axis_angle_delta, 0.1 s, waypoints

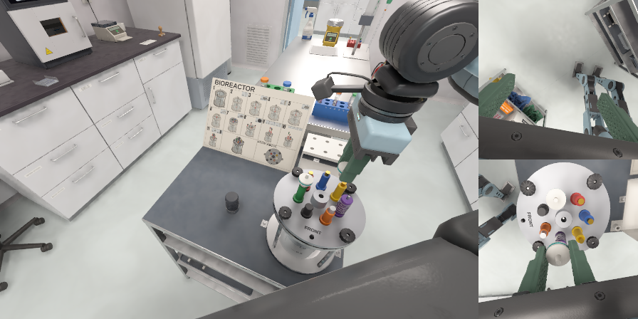R 332 -274 350, 1 1 -100, 85 -52 0, 28. L 308 410 386, 0 0 -100, 0 -100 0, 110. Base. Head -16 46. Camera 157 -22 618, 67 -19 -72, -27 -96 0

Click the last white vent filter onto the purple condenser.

right position: -1.0 -1.4 -4.2; rotation: -0.73 0.41 -0.55 0.6; gripper: 1.6
left position: 0.1 0.0 0.0; rotation: 0.90 -0.27 -0.35 0.1
base: 0.0 0.0 0.0
head: -0.1 0.0
